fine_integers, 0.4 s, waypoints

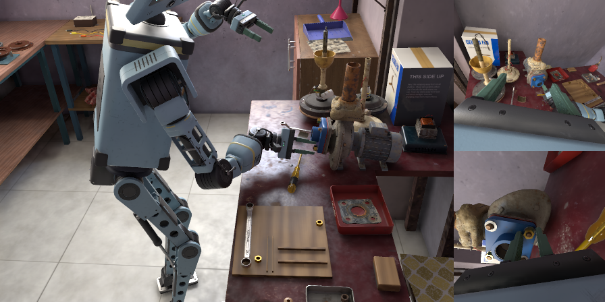R 568 -148 833, 91 -38 -16, -32 -41 -86, 27. L 491 167 1180, 64 -67 -39, -72 -69 0, 90. Base. Camera -49 -1456 1773, 18 82 -55, 97 -25 -6
56775,-14767,83345,-15866,14013,-17159,2735,49083,16683,118007,21190,-9061,14122,9001,0,0,0

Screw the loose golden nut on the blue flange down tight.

56779,-14809,83273,-24347,6758,-21380,2740,49090,16664,118015,21188,-9055,14093,9001,-6,3,1
